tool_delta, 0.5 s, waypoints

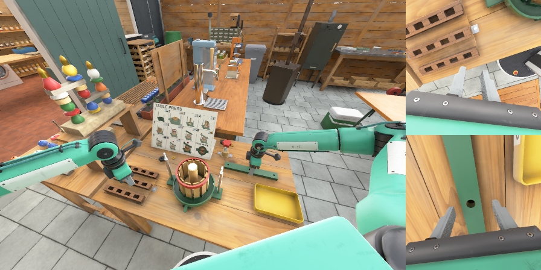R 271 648 442, 0 100 0, -27 0 -96, 67. L -299 506 286, 0 100 1, 69 0 -73, 27. Base. Camera 693, 0 67 74, 100 0 0

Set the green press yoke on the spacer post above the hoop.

R500495529 L500500500 B500500500
